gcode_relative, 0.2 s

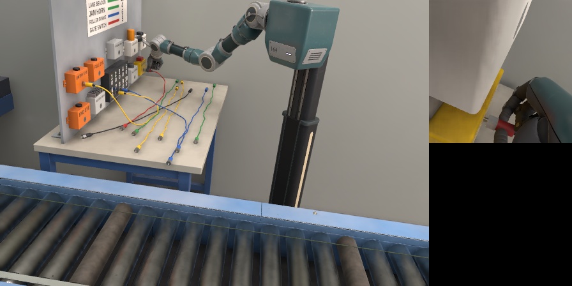R 206 -845 906, 28 -21 -94, -67 -74 -3, 1, tips 16 36 105, 18 59 108, 7 45 62, -10 43 56, -22 42 51. Base. Camera 1139 989 1486, -56 -71 -43, -81 58 9

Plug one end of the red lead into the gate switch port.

G91 G1 X2.7 Y-2.3 Z0.3 A0.0 B0.0 C0.0 S0.0
M100 (base) 0.1 -0.1 0.0
